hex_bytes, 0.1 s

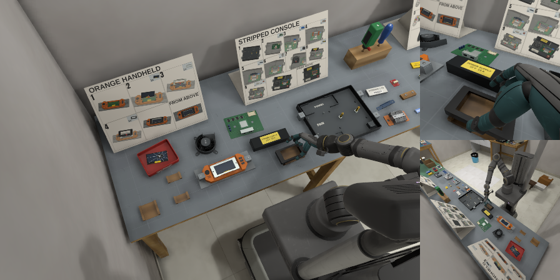R 320 1195 570, -55 80 -22, -38 0 93, 46, tips 13 -1 105, 12 79 105, 5 37 62. Base. Camera 1244, -1 89 46, 100 1 0

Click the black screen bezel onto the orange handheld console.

8008008008008008006D1800800800800800800800800800800800800
